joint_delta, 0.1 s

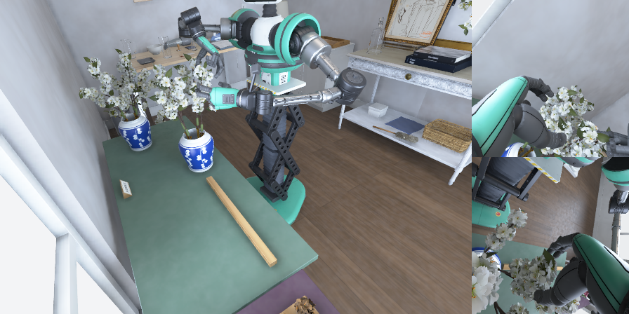R joints 97 31 -77 107 113 -80 -79, 364 29 1259, 45 15 -88, -80 51 -32, 68, tips 15 5 124, 23 89 126, 7 88 125, -10 40 66, -22 39 59. L joints -4 67 4 108 155 -42 1, 443 228 1277, -7 -100 -2, -99 7 -10, 68, tips 15 -5 125, 24 -88 125, 6 -88 125, -10 -41 66, -22 -39 59. Torso joints 423. Base. Camera 786 1019 1591, -37 -71 -60, -85 52 -9

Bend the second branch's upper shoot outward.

R480500511504484496498499t500500500i500500500m500500500r500500500l501501500 L499493495497497498491500t500500500i500500500m500500500r500500500l500500500 T509 B500500500
